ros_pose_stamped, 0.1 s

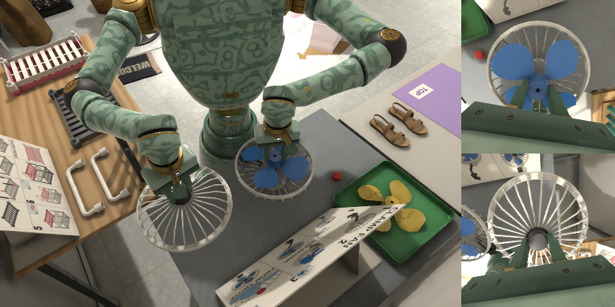R 563 -168 248, 0 0 -100, 50 -87 0, 36. L 442 91 170, -1 0 -100, -4 -100 0, 38. Base. Camera 948 -54 875, -61 3 -79, 13 99 -7
right_pose: {position: {x: 0.5627, y: -0.1682, z: 0.2478}, orientation: {x: 0.966, y: 0.259, z: 0.002, w: 0.002}}
right_gripper: {position: 0.0361}
left_pose: {position: {x: 0.4417, y: 0.0905, z: 0.1699}, orientation: {x: -1.000, y: 0.018, z: 0.003, w: 0.002}}
left_gripper: {position: 0.0379}
base: {forward: 0.0000, left: 0.0000, turn_left: 0.000}

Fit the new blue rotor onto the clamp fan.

right_pose: {position: {x: 0.5627, y: -0.1680, z: 0.2480}, orientation: {x: 0.966, y: 0.259, z: 0.002, w: 0.002}}
right_gripper: {position: 0.0264}
left_pose: {position: {x: 0.4409, y: 0.0909, z: 0.1504}, orientation: {x: -1.000, y: 0.018, z: 0.003, w: 0.003}}
left_gripper: {position: 0.0279}
base: {forward: -0.0001, left: 0.0001, turn_left: 0.000}
